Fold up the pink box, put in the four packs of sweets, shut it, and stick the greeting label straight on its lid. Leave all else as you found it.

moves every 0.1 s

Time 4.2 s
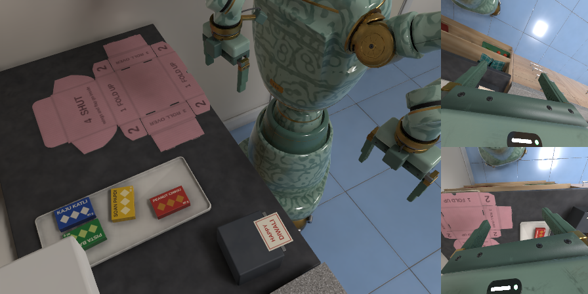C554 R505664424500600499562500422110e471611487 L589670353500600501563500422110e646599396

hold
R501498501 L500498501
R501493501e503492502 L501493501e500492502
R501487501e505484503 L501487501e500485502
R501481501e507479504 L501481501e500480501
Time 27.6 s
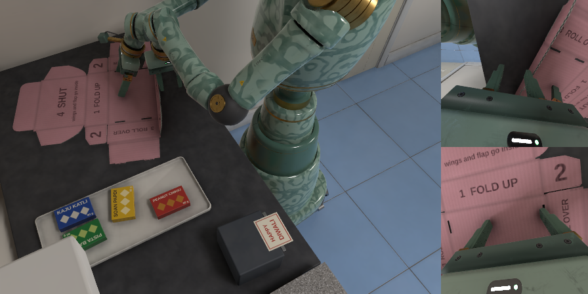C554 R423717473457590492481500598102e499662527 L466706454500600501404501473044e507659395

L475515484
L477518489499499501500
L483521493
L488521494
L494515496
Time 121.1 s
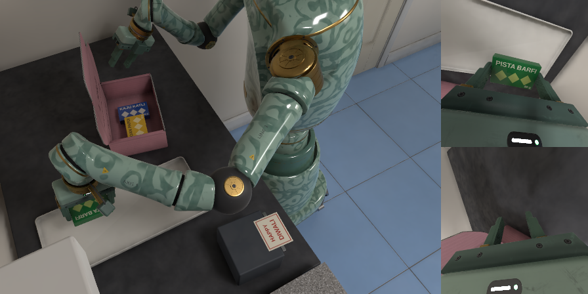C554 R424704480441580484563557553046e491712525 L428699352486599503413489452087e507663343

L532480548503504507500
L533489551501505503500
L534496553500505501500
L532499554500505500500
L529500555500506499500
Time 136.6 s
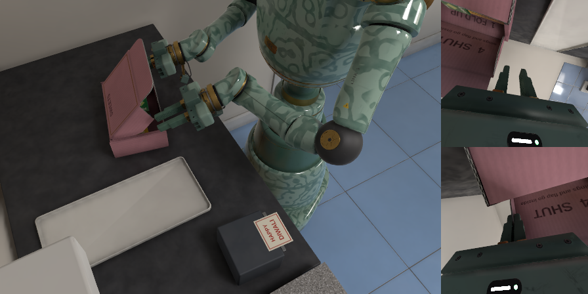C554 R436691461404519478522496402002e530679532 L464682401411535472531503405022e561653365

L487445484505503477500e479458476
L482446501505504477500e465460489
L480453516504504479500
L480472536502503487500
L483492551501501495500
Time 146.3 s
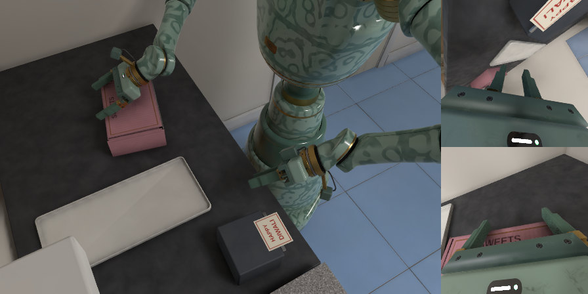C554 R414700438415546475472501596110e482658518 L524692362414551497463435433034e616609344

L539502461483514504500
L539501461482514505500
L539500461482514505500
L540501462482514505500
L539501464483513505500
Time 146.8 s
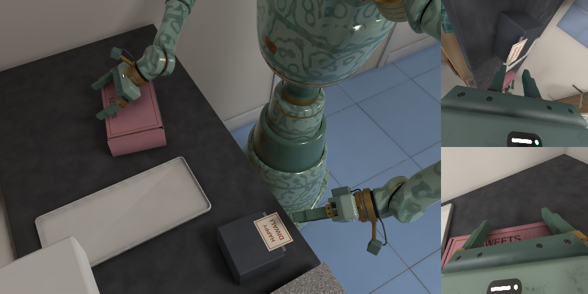C554 R414700438415546475472501596110e482658518 L546692340411544505456415470034e625602348

L524500477489508503500
L507500493496503501500
hold
L499500501
hold
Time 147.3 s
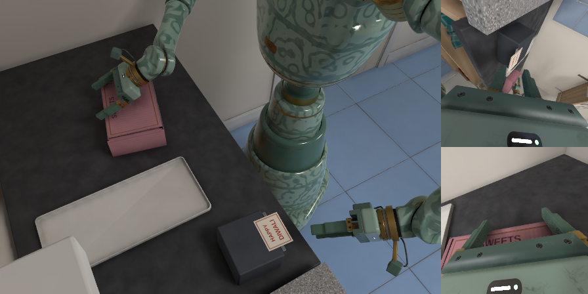C554 R414700438415545475472501596110e482658518 L553693334410543508457412482034e625602348

hold
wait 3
L499499500
hold
hold
R503489503506501484500e499500499 L484512502495500513500
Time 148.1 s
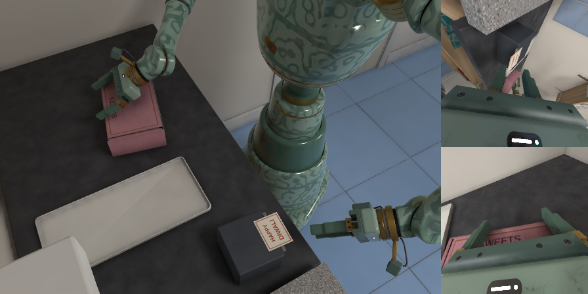C554 R414700438416549476473501596110e482658518 L552693334409540507459410482034e625602348

R508475505510501467481e492492494 L470522502490500524500
R514469507511500462500 L466520500491499518500
R519471511511500461500 L471512501496499508500e472525496
R522472516511500460500 L484504503
R521474517510500463500 L495500501499500501466
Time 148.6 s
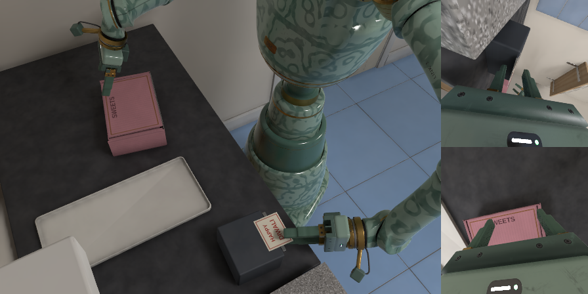C554 R423685445470595492475501597091e476650511 L538700335402519504481402492033e608619344

R514483510507500477500
L500500500
hold
R500499501500500500500 L500499501499499500500
L500498501493499497500
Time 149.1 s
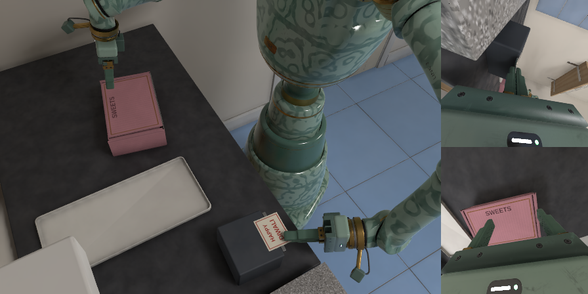C554 R425682446483598496475500597091e474646507 L538700335402520504480402494000e608620344

L500497501487500494500
L500494501487500494500
L501489501490500497500
L502482502498500501500
R501499501 L505478502506500504500
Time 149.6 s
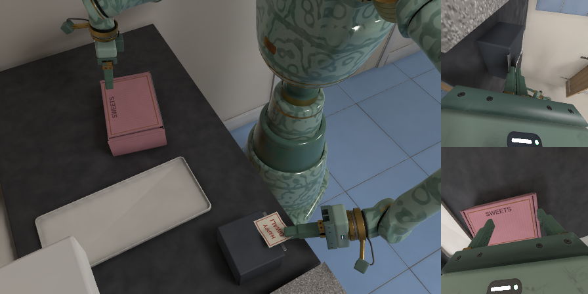C554 R425682446483598496475500597091e474646507 L538695335404527500473404508000e614613344

L503485500
L500496500502500502500
hold
hold
hold
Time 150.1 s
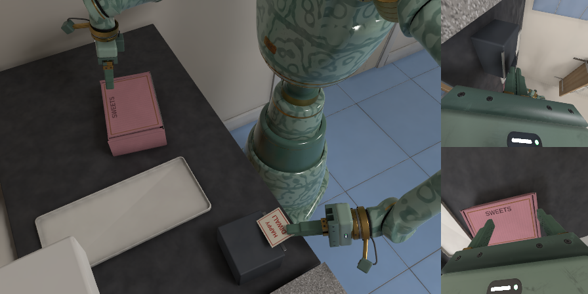C554 R425683446483598496475500597091e474646507 L539693335403525501475403504000e615611344

hold
hold
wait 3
R500500501 L501499500
L501499500
R500500501
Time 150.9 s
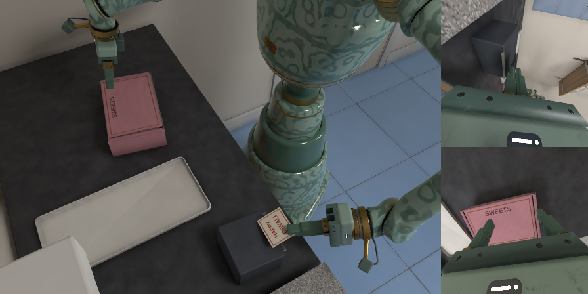C554 R425683446483598496475500597091e474646507 L539693335403525501475403504000e616611345

hold
hold
L488486519501501500500
L474474537503502499500
L466477544503503498500
L462486545503503499500
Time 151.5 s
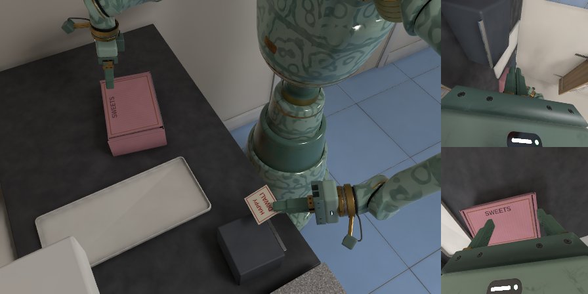C554 R425683447483598496475500597091e474646507 L531687345403526503474403502000e618608345

L459494543503503499500
L457500542503503498500
L457502543503503499500
L458502543503502499500e461520494
L458502542503502499500
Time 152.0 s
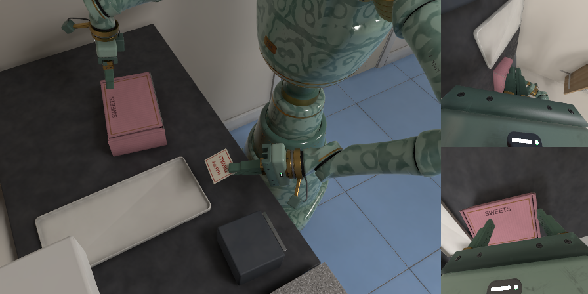C554 R425683447483598496475500597091e474646507 L506685371404528510472404498000e603618342

L457502541502503499500
L457503541503503498500
L457502541503502498500e451519507
L458502541503502498500e449516510
L458502541503502498500e450515514
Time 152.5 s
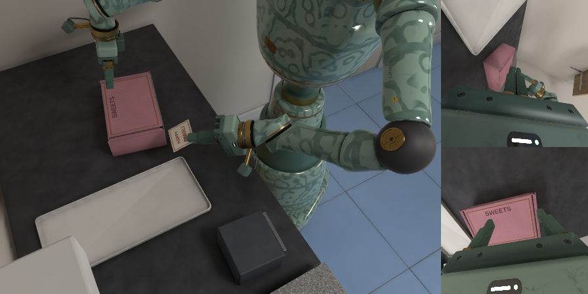C554 R425683447483598496475500597091e474646507 L481687395406530516469405494000e576629345

L458503541503502499500e451515519
L458503540502502499500
L462504536
R501501499 L467506532501500499500
R505505489 L470508530e467510525
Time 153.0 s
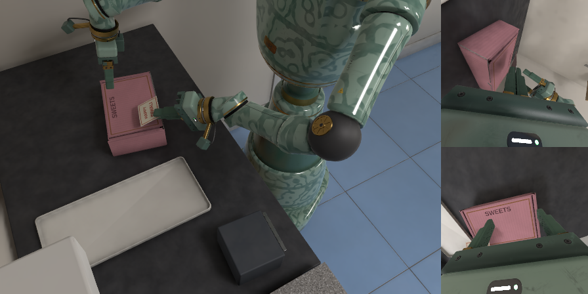C554 R425683447483598496475500597091e474646507 L461689414407531519467406492000e552637357

R510509479 L472508529e469509527
R511511474 L472508528500500500500e472509529
R510510475 L474509527
R507506486 L484505516
R503502496 L496501504
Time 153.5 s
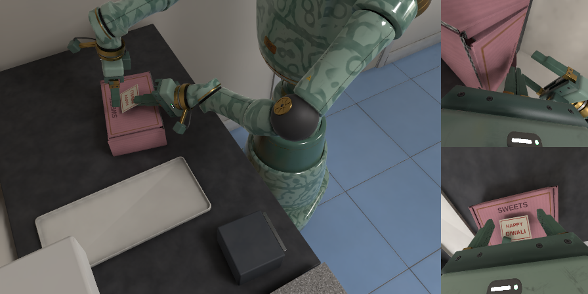C554 R430688435483598496475500597091e477645498 L445693430407531520467406491000e539641372

L501500499
hold
hold
hold
hold
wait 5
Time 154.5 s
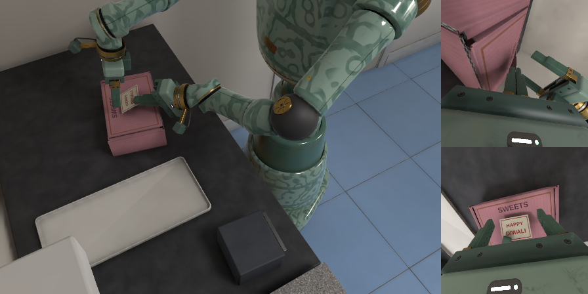C554 R430688435483598496475500597091e477645498 L445694430407531519467406491000e539641372

R501499499500500500460 L499502504500498500500
R501499499500500500460 L498504506499497500500
R500499500500500500460 L499506505
R500502501500500500465 L500507502
R503512501 L500507500
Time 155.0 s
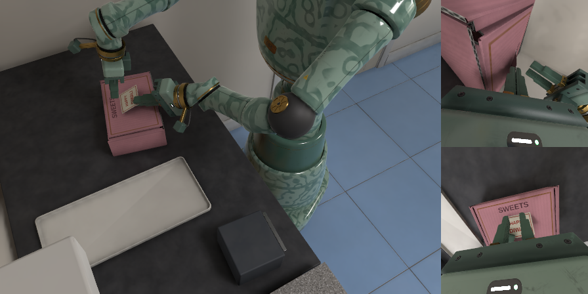C554 R430688435483598496475500597022e477645498 L444696432406531517467406491000e538644375

R505522501500499500500 L501506500
R504524501
R502520501
R502517500
R501514500 L500500500500500500512
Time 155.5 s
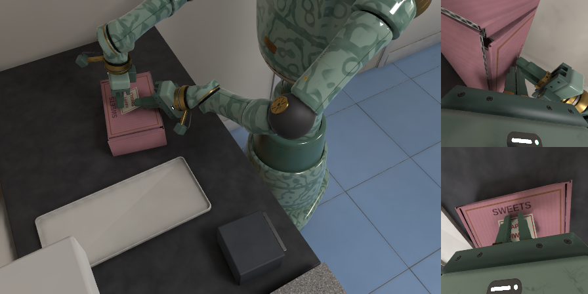C554 R432700435483598495474500596016e479648498 L444698432406531517467406491000e538645375

R500508501
R500505501
L501499501
L501499500
L505497499
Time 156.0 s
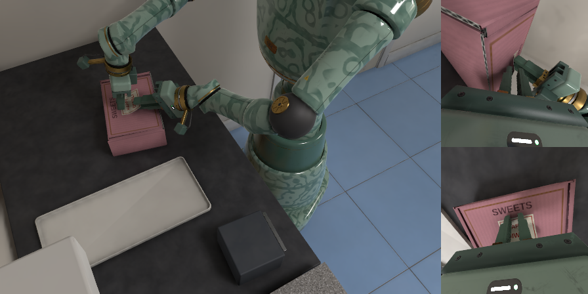C554 R432701435483598495473500596016e480648498 L445698432406531517467406491012e538645375

L509495498
L511494497
R501503501 L514494497500500500528
R506494503 L523491490e514494481
R511486504 L532487481e522489472
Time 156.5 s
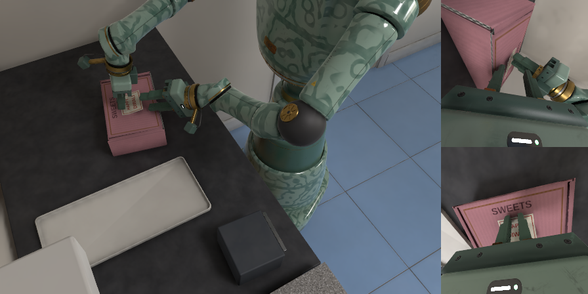C554 R433700435483598496474500596016e480649499 L453695429407532517467406491040e544643368

R515489504 L530484470e526485468
R516502504 L523483462e528481468
R509511503 L518483458e529478470
R502514501 L516484461e528478474
R500509500 L510490476
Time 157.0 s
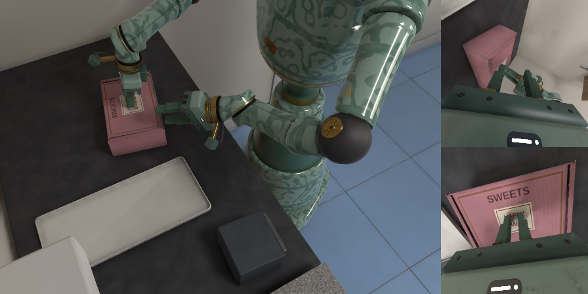C554 R438701437483598495474500597016e482653502 L466686409407532517467406491040e559633352

R501503501 L503497492
R503493501
R506485502
R511489503
R514502504
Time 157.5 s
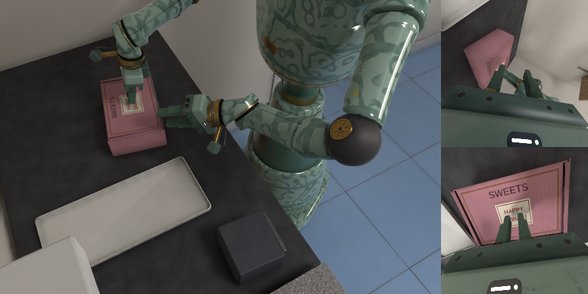C554 R441697437483598495474500596016e482654504 L467685407407531517467406491040e560632351

R509511503
R503514501
R500509500
R500501500
R500491500
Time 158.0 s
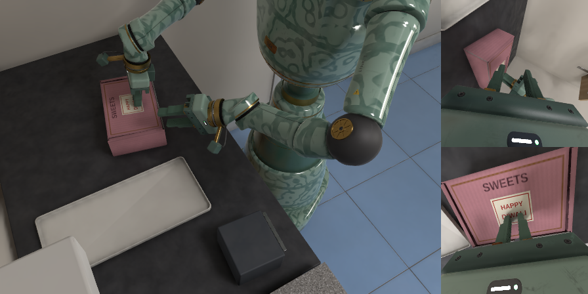C554 R443701438483598495474500596016e484656505 L467685407406531517467406491040e560632351

R499479501500500500540
R495468506500500500540
R489465513500500500540
R481470521
R475477527
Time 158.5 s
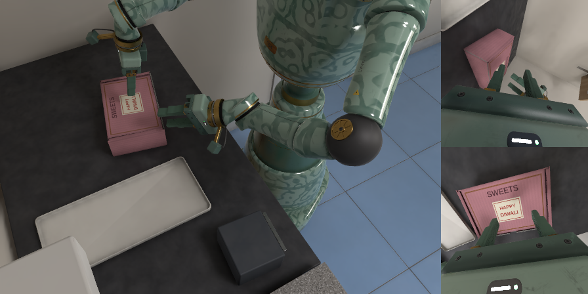C554 R438686444483598495474500596070e479652508 L467685407406531517467406491040e560632351

R473480530
R474481529
R484488517
R495496505
hold
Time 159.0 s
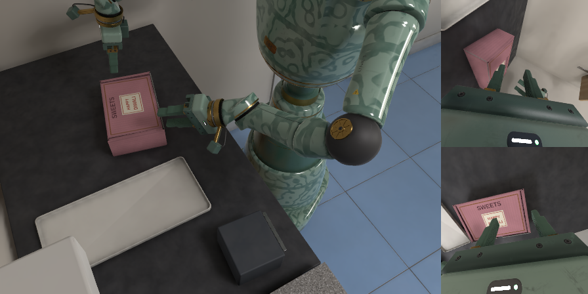C554 R428679455483598495474500596070e474648515 L467685407407531517467406491040e560632351

R501500500
hold
hold
hold
hold
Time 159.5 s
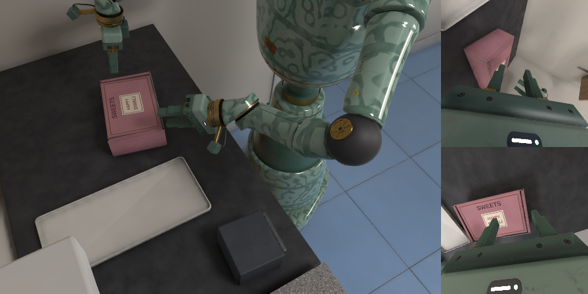C554 R428679455483598496474500596070e474648515 L467685407407531517467406491040e560632351

hold
hold
hold
hold
hold
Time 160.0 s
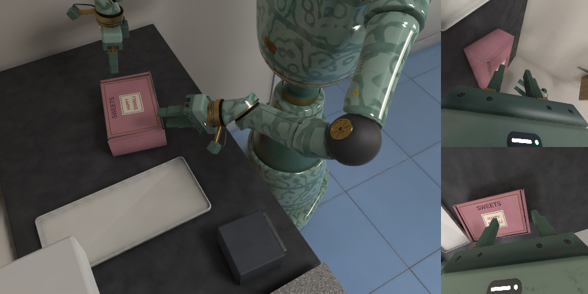C554 R428679455483598496474500596070e474648515 L467685407407531517467406491040e560632351

done
